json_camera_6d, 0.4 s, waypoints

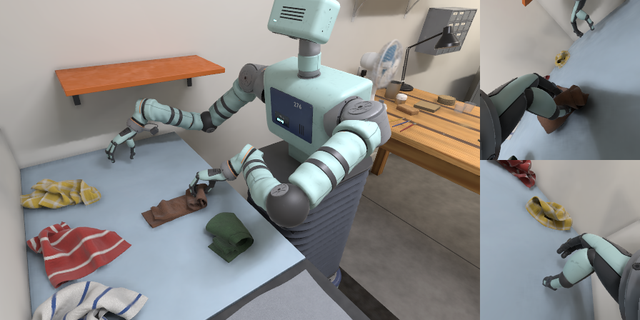R -431 -8 1056, -14 88 46, -81 16 -56, 53, tips 12 7 104, 18 72 105, 3 72 105. L -130 106 925, -39 80 45, 91 26 32, 10, tips 13 -29 105, 18 -50 106, 3 -51 105. Base. Camera 1414, 3 -84 -53
{"right": {"position": [-0.431, -0.008, 1.056], "rotation": [0.563, 0.455, -0.690, -0.814, 0.159, -0.559], "gripper": 0.053, "thumb": [0.012, 0.007, 0.104], "index": [0.018, 0.072, 0.105], "middle": [0.003, 0.072, 0.105]}, "left": {"position": [-0.130, 0.106, 0.925], "rotation": [-0.141, -0.537, 0.832, 0.909, 0.262, 0.323], "gripper": 0.010, "thumb": [0.013, -0.029, 0.105], "index": [0.018, -0.050, 0.106], "middle": [0.003, -0.051, 0.105]}, "base": [0.000, 0.000, 0.000]}

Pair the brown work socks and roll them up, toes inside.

{"right": {"position": [-0.431, -0.008, 1.056], "rotation": [0.563, 0.455, -0.690, -0.814, 0.159, -0.559], "gripper": 0.053, "thumb": [0.012, 0.006, 0.104], "index": [0.018, 0.072, 0.105], "middle": [0.003, 0.072, 0.105]}, "left": {"position": [-0.117, 0.095, 0.924], "rotation": [-0.172, -0.534, 0.828, 0.968, 0.063, 0.242], "gripper": 0.000, "thumb": [0.014, -0.043, 0.099], "index": [0.017, -0.041, 0.102], "middle": [0.004, -0.046, 0.104]}, "base": [0.000, 0.000, 0.000]}
